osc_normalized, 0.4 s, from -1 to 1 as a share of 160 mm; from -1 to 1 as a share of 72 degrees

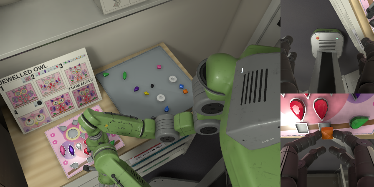R 453 -127 53, -14 15 -98, -77 -64 1, 18, tips 18 -16 146, 18 17 147, -18 10 145, -18 -10 145. L 389 7 135, 0 0 -100, 0 -100 0, 126, tips 18 74 147, 18 -74 147, -18 -74 147, -18 74 147. Base. Camera 291 284 1224, 2 -54 -84, -99 -11 5

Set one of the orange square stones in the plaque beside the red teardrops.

[0.012, 0.020, -0.037, 0.001, -0.003, 0.002, 0.96, 0.000, 0.000, 0.000, 0.000, 0.000, 0.000, 0.000, 0.000, 0.000, 0.000, 0.000, 0.000, 0.000, 0.000, 0.000, 0.000, 0.000, 0.000, -1.00, 0.000, 0.000, 0.000, 0.000, 0.000, 0.000, 0.000, 0.000, 0.000, 0.000, 0.000, 0.000, 0.000, 0.000, 0.000]
